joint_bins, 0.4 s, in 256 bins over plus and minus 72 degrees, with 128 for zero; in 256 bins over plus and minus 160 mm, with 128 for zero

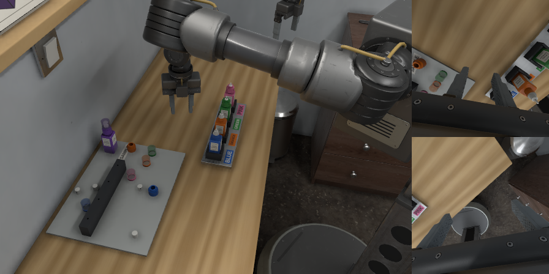R joints 107 33 -112 99 -76 12 155, 541 -265 203, 0 0 -100, 0 -100 0, 110. L joints 101 26 -122 90 -62 10 -66, 565 246 118, 0 0 -100, -64 -77 0, 43. Torso joints 766. Base. Camera -69 847 815, 48 -55 -68, -73 -68 3

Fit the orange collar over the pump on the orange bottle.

128 128 128 128 128 128 128 255 122 134 133 116 123 127 164 101 128 128 128 128
